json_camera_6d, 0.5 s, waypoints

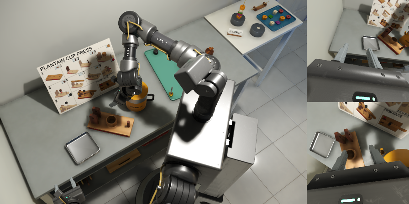R -204 -14 1471, -56 30 77, 28 -81 52, 64. L -371 344 1183, -45 -39 80, 87 -39 30, 54. Base. Camera 1435, 5 -53 -85
{"right": {"position": [-0.204, -0.014, 1.471], "rotation": [-0.780, -0.508, -0.364, 0.283, -0.807, 0.519], "gripper": 0.064}, "left": {"position": [-0.371, 0.344, 1.183], "rotation": [-0.198, -0.835, -0.513, 0.871, -0.390, 0.299], "gripper": 0.054}, "base": [0.000, 0.000, 0.000]}

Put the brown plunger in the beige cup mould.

{"right": {"position": [-0.162, -0.160, 1.529], "rotation": [-0.769, -0.571, -0.286, 0.373, -0.765, 0.525], "gripper": 0.064}, "left": {"position": [-0.371, 0.343, 1.184], "rotation": [-0.197, -0.836, -0.512, 0.871, -0.390, 0.300], "gripper": 0.054}, "base": [0.000, 0.000, 0.000]}
